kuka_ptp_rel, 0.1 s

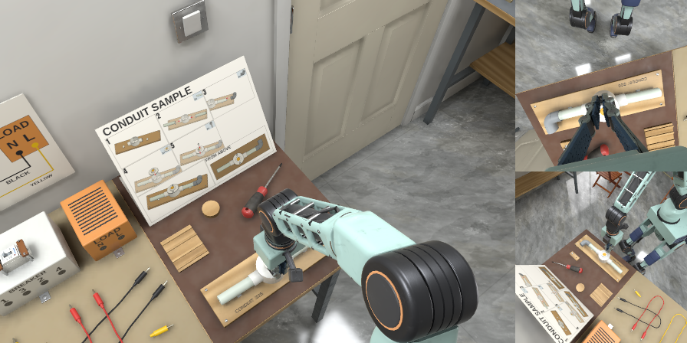R joints 16 29 26 113 -18 42 -2, 471 41 88, 0 0 -100, -38 92 0, 8. Torso joints 332. Camera 109 147 1082, 54 -10 -84, -21 -98 -2

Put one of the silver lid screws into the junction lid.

PTP_REL {A1 -0.03, A2 0.07, A3 -0.05, A4 0.02, A5 -0.05, A6 -0.10, A7 0.03}
GRIP(0.0)
